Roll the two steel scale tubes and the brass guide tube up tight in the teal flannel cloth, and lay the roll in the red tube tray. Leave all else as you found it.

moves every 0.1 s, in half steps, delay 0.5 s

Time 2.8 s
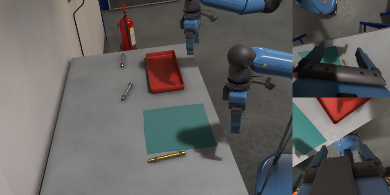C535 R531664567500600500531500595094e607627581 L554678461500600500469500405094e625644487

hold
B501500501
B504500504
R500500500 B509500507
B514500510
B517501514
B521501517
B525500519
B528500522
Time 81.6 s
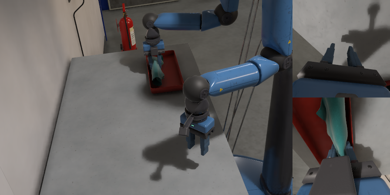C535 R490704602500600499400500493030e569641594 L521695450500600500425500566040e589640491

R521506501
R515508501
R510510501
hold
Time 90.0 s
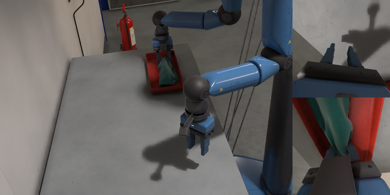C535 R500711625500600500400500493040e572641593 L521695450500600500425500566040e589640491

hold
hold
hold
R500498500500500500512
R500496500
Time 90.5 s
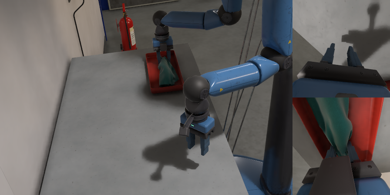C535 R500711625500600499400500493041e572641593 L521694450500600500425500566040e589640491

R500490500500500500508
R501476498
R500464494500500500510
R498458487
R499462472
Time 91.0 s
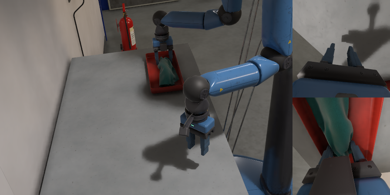C535 R500711625500600499400500493062e572641593 L521695450500600500425500566040e589640491

R503478448
R505492430
R504498425
R502500425500500500503
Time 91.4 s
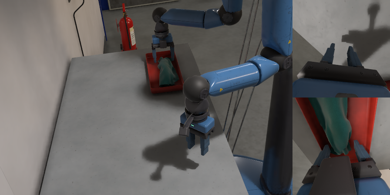C535 R500705624500600499400500493080e574641593 L521694450500600500425500566040e589640491

R503502423
R503500423498500499504
R504500425
R504502434
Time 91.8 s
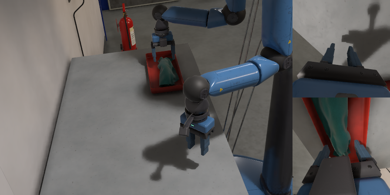C535 R500700612500600500400500493080e578641592 L521695450500600500425500566040e589640491

R503502448
R501500466
R501500485
R501500496
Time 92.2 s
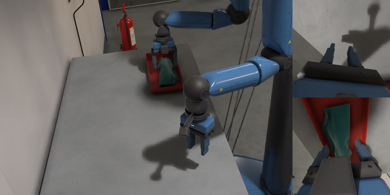C535 R501700595500600500400500493084e581641593 L521694450500600500425500566040e589640491

hold
hold
R500512513
R501526523500500500503
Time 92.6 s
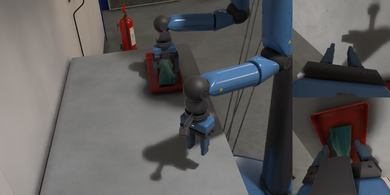C535 R502700585500600500400500493084e581641594 L521695450500600500425500566040e589640491

R503534522
R503536516
R501532509500500500496
R499522502
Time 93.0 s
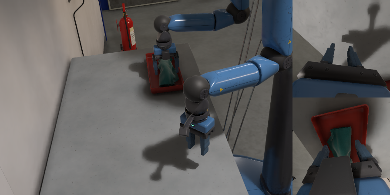C535 R502701585500600500400500493084e581641594 L521694450500600500425500566040e589640491

R500510500
R500502500502500501506
hold
R501500498500500500488
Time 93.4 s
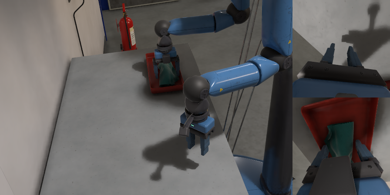C535 R502709589500600499400500493087e581641594 L521694450500600500425500566040e589640491

hold
R500500500
R498500499499500502490
R498500499499500502490
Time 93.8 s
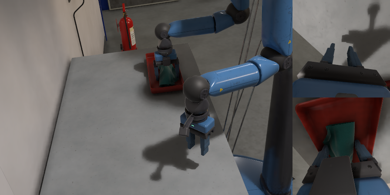C535 R502711589500600500400500493083e581641594 L521695450500600500425500566040e589640491

R500500500500500500500
hold
hold
R500500500500500500490
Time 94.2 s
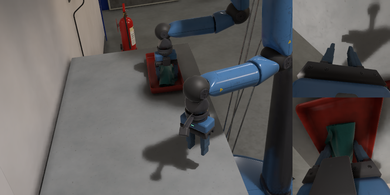C535 R502711589500600500400500493061e581641594 L521695450500600500425500566040e589640491

R500500500500500500490
R497500501500500500490
hold
R500500500
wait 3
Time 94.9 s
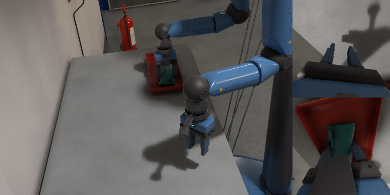C535 R502711589500600500400500493056e581641594 L521695450500600500425500566040e589640491

R500500500500500500505
hold
hold
R500500500500500500497
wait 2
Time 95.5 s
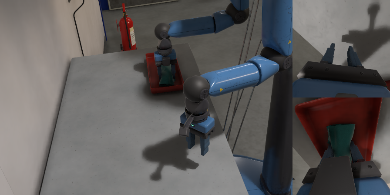C535 R502711589500600500400500493052e581641594 L521695450500600500425500566040e589640491

hold
hold
hold
hold
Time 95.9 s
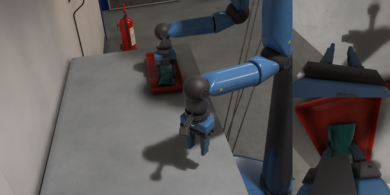C535 R502711589500600500400500493057e581641594 L521695450500600500425500566040e589640491

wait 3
R500498500500500500507
R500498500500500500513
R500496500
R500496500500500500516
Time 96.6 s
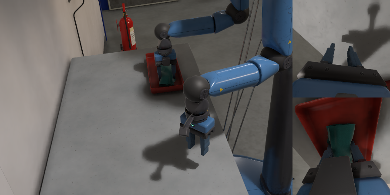C535 R502711589500600500400500493055e581641594 L521695450500600500425500566040e589640491

R500496500
R500492500
R500480500
R502468501500500500506
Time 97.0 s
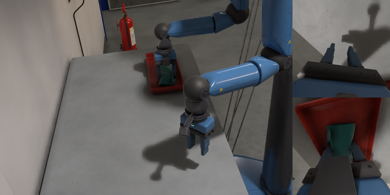C535 R502711589500600500400500493065e581641594 L521695450500600500425500566040e589640491

R503456505
R504450512500500500503
R507448528
R511450544500500500503
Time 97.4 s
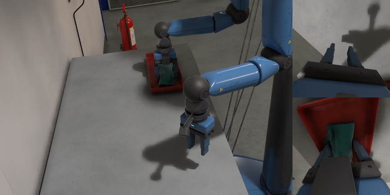C535 R502708589500600500400500493074e581641594 L521695450500600500425500566040e589640491

R512452553
R514454553
R511464542
R507476528
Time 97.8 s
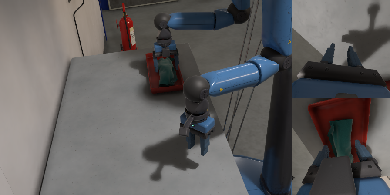C535 R503697593500600500400500493083e583641593 L521695450500600500425500566040e589640491

R504488514
R501496504500500500505
hold
R500500500
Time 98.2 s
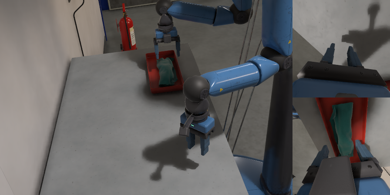C535 R505687603500600499400500493086e584640591 L521694450500600500425500566040e589640491

R500500500500500500497
hold
hold
hold
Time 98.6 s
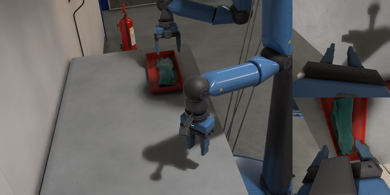C535 R506686605500600499400500493091e583640591 L521695450500600500425500566040e589640491

hold
hold
hold
hold
hold
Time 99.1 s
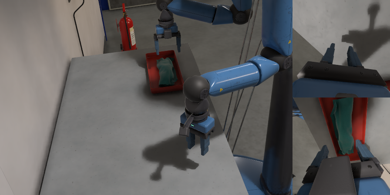C535 R506686605500600499400500493088e583640591 L521694450500600500425500566040e589640491

hold
hold
hold
hold
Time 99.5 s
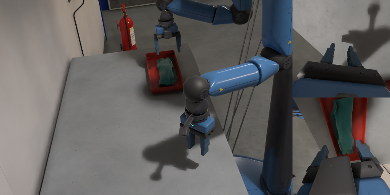C535 R506686605500600499400500493088e583640591 L521695450500600500425500566040e589640491

hold
hold
hold
hold
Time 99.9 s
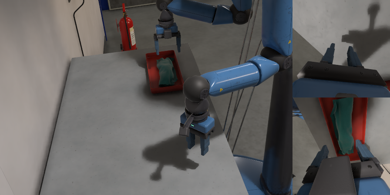C535 R506686605500600499400500493088e583640591 L521695450500600500425500566040e589640491

done
